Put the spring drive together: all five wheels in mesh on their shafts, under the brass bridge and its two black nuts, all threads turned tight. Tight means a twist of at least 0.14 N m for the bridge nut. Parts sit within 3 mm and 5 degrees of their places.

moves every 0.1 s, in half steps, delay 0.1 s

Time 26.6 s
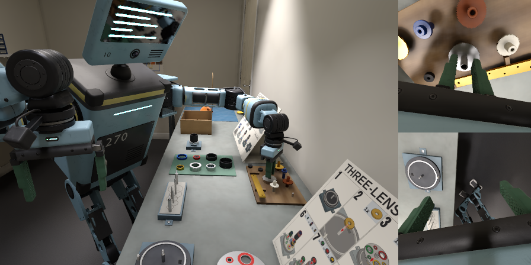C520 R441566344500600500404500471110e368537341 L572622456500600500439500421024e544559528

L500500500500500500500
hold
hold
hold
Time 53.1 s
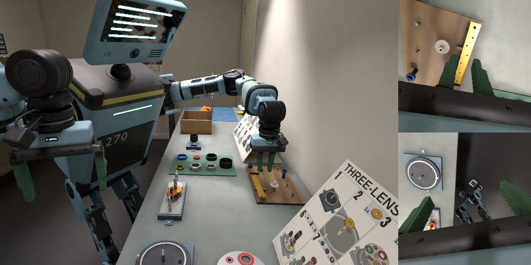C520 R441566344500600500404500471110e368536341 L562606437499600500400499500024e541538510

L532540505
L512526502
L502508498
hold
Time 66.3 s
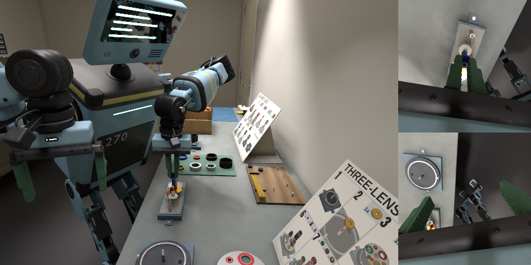C520 R441566344500600500404500471110e368536342 L479598411500600501400500504010e520523473

hold
L500502500
hold
L500502500
L502512500
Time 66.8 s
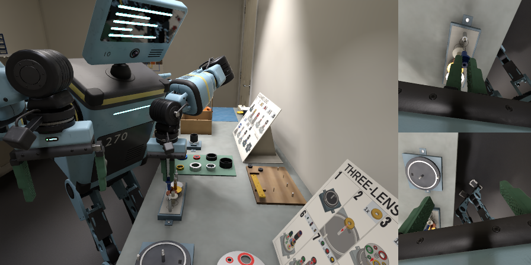C520 R441566344500600500404500471110e368536342 L478600411500600501400500505010e519523472

L502522500
L502524500
L502522500
L500524500
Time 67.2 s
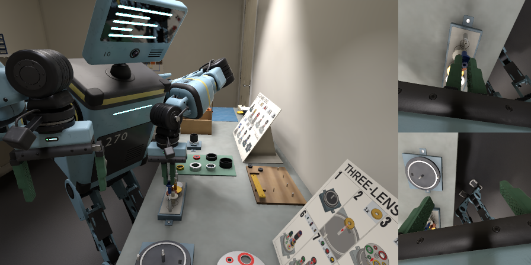C520 R441566344500600500404500471110e368536342 L478604411500600501400500505010e520525472

L500528500
L500536500e499514492
L500542500e497516490
L500540500e499520490
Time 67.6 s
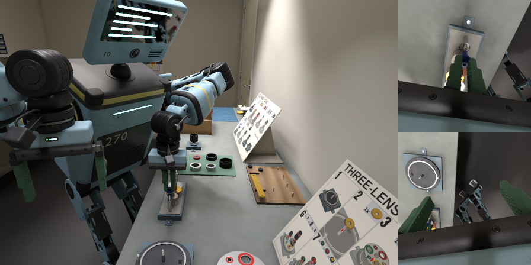C520 R441566344500600500404500471110e368537341 L478612411500600501400500505010e520529470

L500532500e499516492
L500516500
L500506500
hold
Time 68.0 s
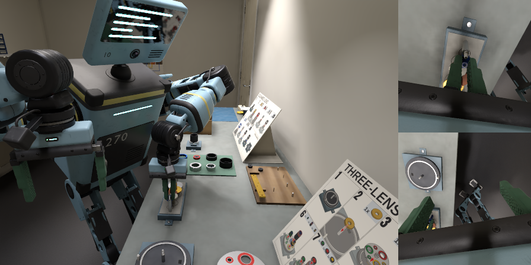C520 R441566344500600500404500471110e368537341 L478617411500600501400500505010e520531469

hold
L500504500500500500514
hold
hold
L500504500
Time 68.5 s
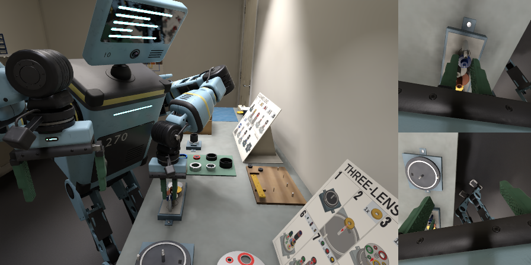C520 R441566344500600500404500471110e368537341 L478617411500600501400500505024e520531468

L500496500
L500476500
L506454503498500500509
L534448515
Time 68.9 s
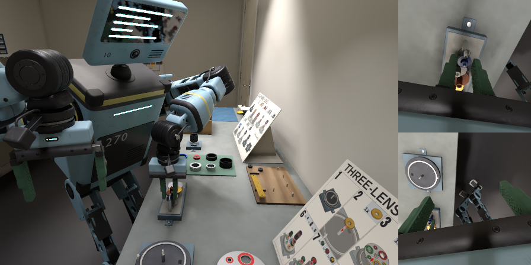C520 R441566344500600500404500471110e368537341 L478614411500600500400500505024e520529470

L563454527498500502500
L586470537e544484573
L595486542498500502500e542490575
L597496543498500500500
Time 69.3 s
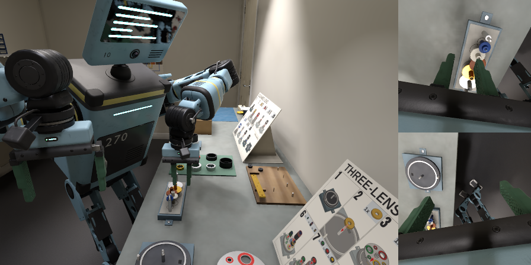C520 R441566344500600500404500471110e368536342 L493605417499600499400499505033e529525485

L595500542498500500500
L595502542498500500500
L597500543498500500500
L597500543498500500500e522512570
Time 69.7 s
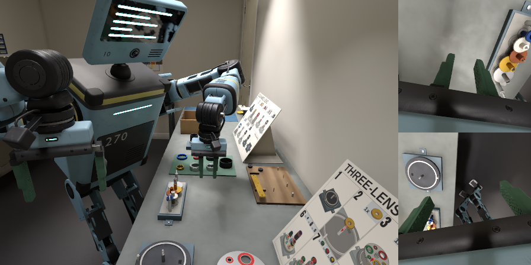C520 R441566344500600500404500471110e368536342 L511605425499600497400499505033e535528498

L597500543496500499500e516508567
L597500543e513512561
L597502541498500500500e511514552
L595512542498500500500
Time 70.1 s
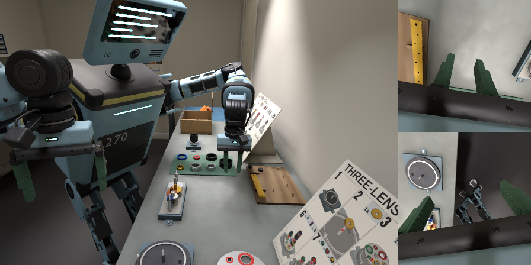C520 R441566344500600500404500471110e368537341 L536605436499600494400499505033e540532515

L591522540498500500500
L580544536498500500500
L563562527498500500500
L534562515498500500500e505528505
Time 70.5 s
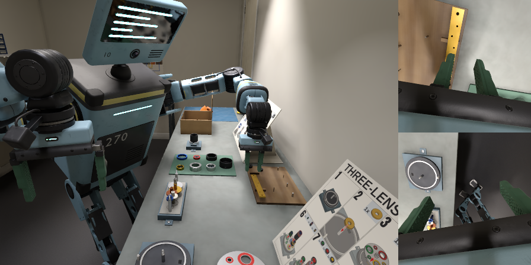C520 R441566344500600500404500471110e368537341 L555612444498600492400498505033e542539522

L512550504
L502528500
hold
hold
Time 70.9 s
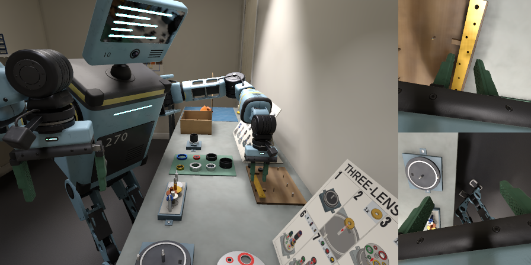C520 R441566344500600500404500471110e368536341 L558621445498600492400498505033e543542522

L500512502
L501524504498500498500
L502526502
L500520500
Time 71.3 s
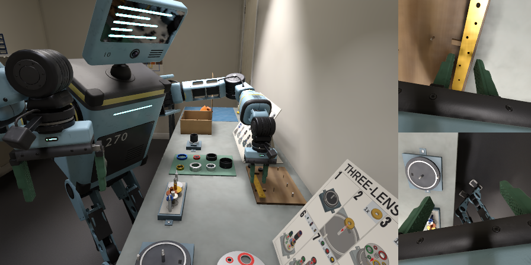C520 R441566344500600500404500471110e368536341 L558625445499600491400499505033e543544522

L500512500
hold
hold
L498500500500500500467
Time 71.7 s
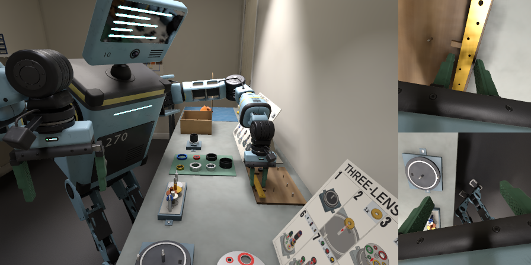C520 R441566344500600500404500471110e368536341 L558627445499600491400499505033e543545522

hold
hold
hold
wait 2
L500478498
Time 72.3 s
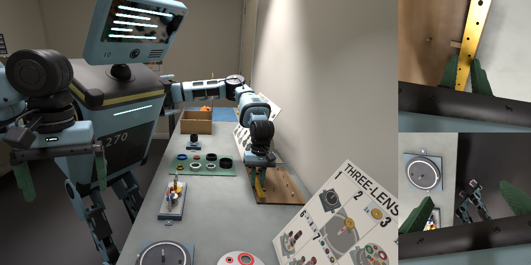C520 R441566344500600500404500471110e368536341 L558627445499600491400500505022e543545522

L498456498
L488432496e495464505
L473420494502498500500e493452503
L449426488504500501500
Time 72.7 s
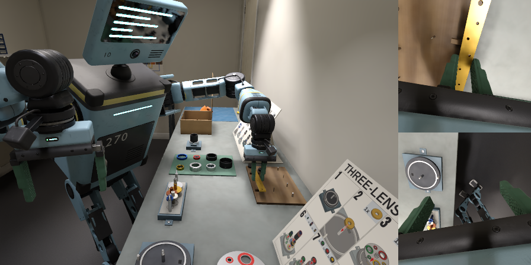C520 R441567344500600500404500471110e368537341 L556616445499600491400500505022e542538523

L428442481504500501500
L414468479504500501500
L407480474e492474471
L405492476502500500500e490472460
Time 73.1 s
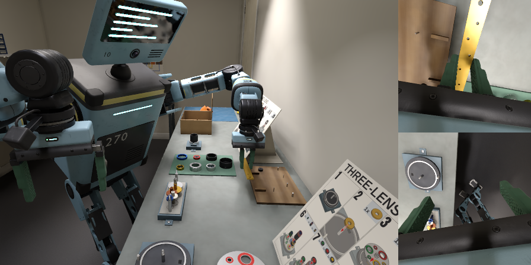C520 R441566344500600500404500471110e368536341 L542605441499600493400500505022e541533521

L403498476504500501500
L403500476504500501500
L405498474
L405498474502500500500
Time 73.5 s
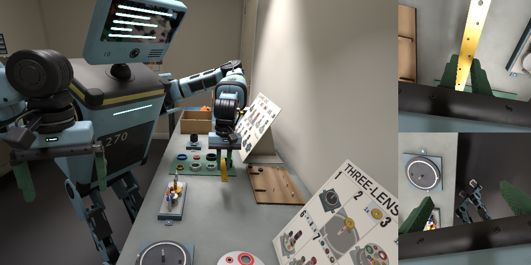C520 R441566344500600500404500471110e368536342 L518605436500600496400500504022e538527508

L403500476504500501500e477482434
L403500476e472480431
L403500476502500500500e470486431
L406502476502500500500e468492431
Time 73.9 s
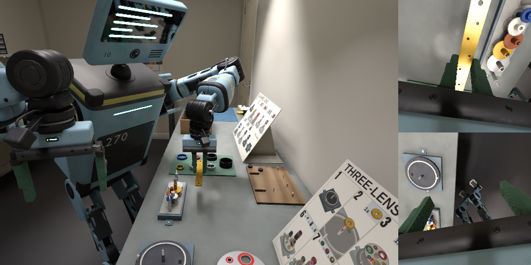C520 R441566344500600500404500471110e368536341 L496605430500600498400500504022e532523493

L414508477e467496435
L438514483502502502500e473500450
L465520491e485508467
L486514498500500500500
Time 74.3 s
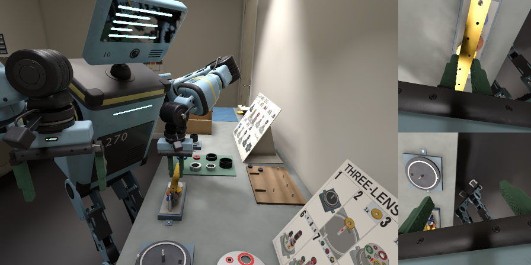C520 R441566344500600500404500471110e368536341 L480607426500600500400500505022e526523481

L496504499
hold
hold
L502504500
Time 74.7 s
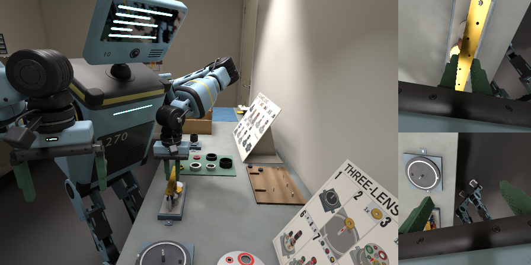C520 R441566344500600500404500471110e368536342 L479609426500600500400500505022e526524481

L504510501
L502512500
L500510500
L500512500
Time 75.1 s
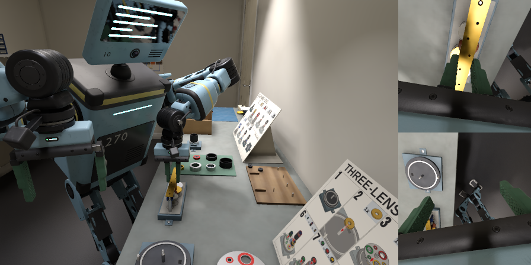C520 R441566344500600500404500471110e368536342 L479611426500600500400500505022e526525480

L500514500502500500500
L500514500
L500512500
L500506500
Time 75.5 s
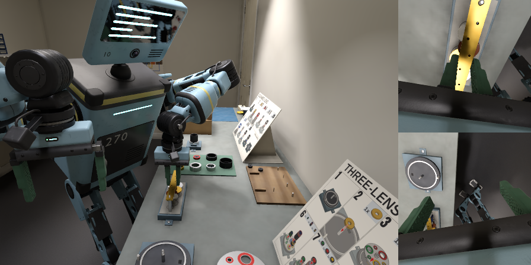C520 R441566344500600500404500471110e368536342 L479614426500600501400500505022e526527479

L500502500
hold
hold
L500502500500500502511
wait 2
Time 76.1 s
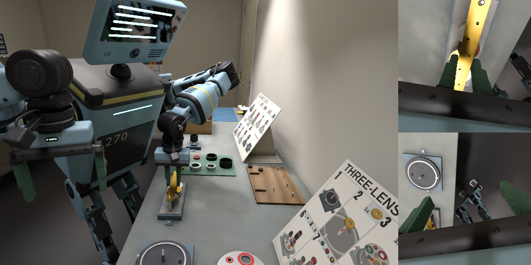C520 R441566344500600500404500471110e368536342 L479614426499600501400499505033e526528479

hold
L500488500
L500466502
L518456515500486500500
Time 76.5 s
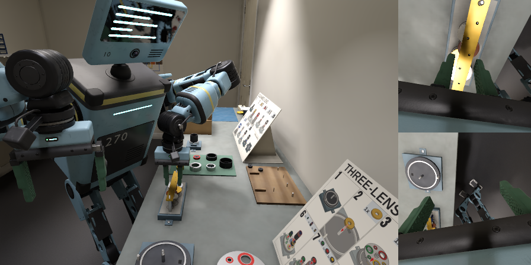C520 R441566344500600500404500471110e368536342 L479611426499600501400499505033e527526480

L549462536500460500500e518468559
L573474553500440500500e526468583
L582486563500428500500e529482591
L583496565502424500500e527490593
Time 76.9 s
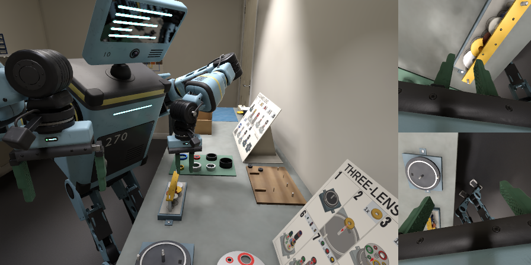C520 R441566344500600500404500471110e368536342 L494605436499600500407499464033e532520497

L584500563502424500500e519492590
L584500561500424500500e515496591
L584500563500424500500e517514593
L583500565502426500500e516528595
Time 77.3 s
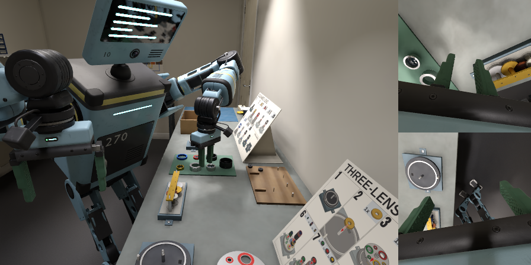C520 R441566344500600500404500471110e368536341 L510605448499600500437499423033e535519513

L586502563502424500500e513536593
L586502563500424498500e507540592
L584500563500424498500e500536585
L584500563502424500500e497540576
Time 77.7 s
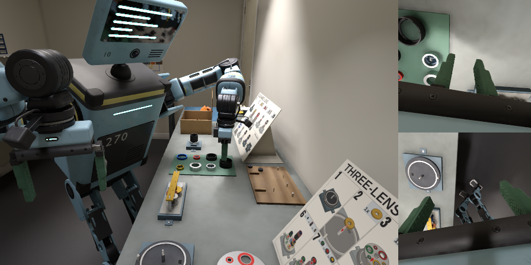C520 R441566344500600500404500471110e368536341 L531605464499600500497500400033e538529539

L584502563502424500500
L584508563500426498500
L582516561500426498500
L575534555502426500500e494540538
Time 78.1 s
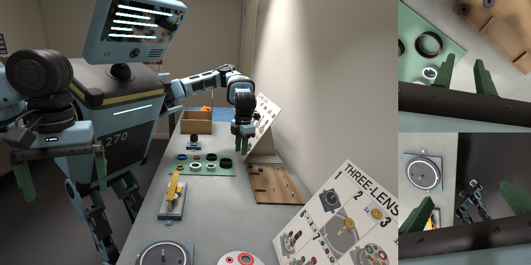C520 R441566344500600500404500471110e368536342 L550607478500600500553500415033e536536553

L560558545502426500500e498540524
L542566530500440498500
L520556513500460498500
L504538503500478500500
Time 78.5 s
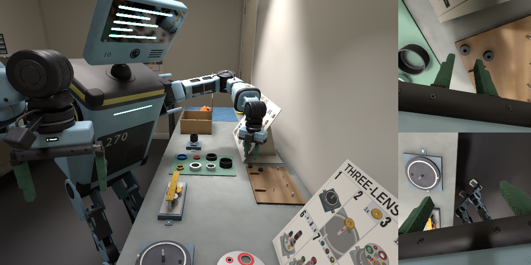C520 R441566344500600500404500471110e368536341 L559619485499600501584501446033e536543555

L500518500
hold
hold
hold
L498512500500500498500
